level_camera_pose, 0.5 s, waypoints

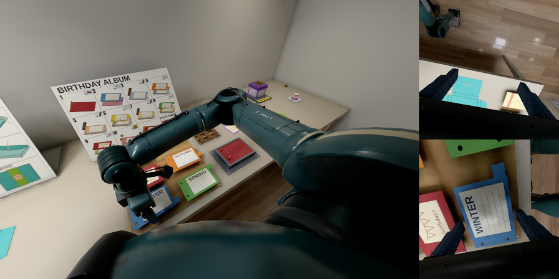R -186 443 170, 1 100 0, 57 0 -82, 95. L -553 234 -277, 0 100 0, -84 0 -54, 110. Base. Head -33 44. Camera 470, 0 70 72, 100 0 0
R454611292501600500557500418095 L362558181500600500416500446110 B500500500 E500500

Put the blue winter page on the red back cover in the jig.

R454611292501600500557500418086
